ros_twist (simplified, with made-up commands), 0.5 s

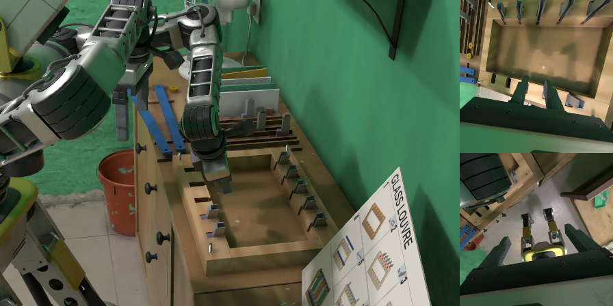R 278 -25 326, 0 0 -100, 0 -100 0, 110. L 429 124 126, 17 46 -87, 35 -85 -39, 32. Base. Camera 638 -1161 941, -13 86 -50, 98 18 5

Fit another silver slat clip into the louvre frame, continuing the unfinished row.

right_twist: {linear: {x: 0.000, y: 0.000, z: 0.000}, angular: {x: 0.00, y: 0.00, z: 0.00}}
right_gripper: {position: 0.110}
left_twist: {linear: {x: 0.043, y: 0.230, z: -0.009}, angular: {x: -0.20, y: -0.06, z: -0.07}}
left_gripper: {position: 0.032}
cmd_vel: {linear: {x: 0.000, y: 0.000}, angular: {z: 0.000}}
